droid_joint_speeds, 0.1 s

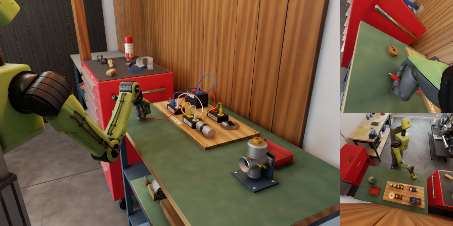R joints 30 3 105 -96 -12, 592 -186 2, 2 -16 -99, 99 14 0, 0, tips 18 37 105, 19 58 107, 6 44 64, -10 42 57. Torso joints 607. Base. Camera -456 -738 518, 86 34 -38, 35 -93 -3

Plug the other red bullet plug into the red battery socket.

[0.28, 0.16, 0.09, -0.39, 0.11, 1.00, -0.009, -0.033, 0.020, -0.006, 0.019, 0.020, 0.000, 0.000, 0.000, 0.000, 0.012, -0.011, 0.000, 0.000, 0.000, 0.00]
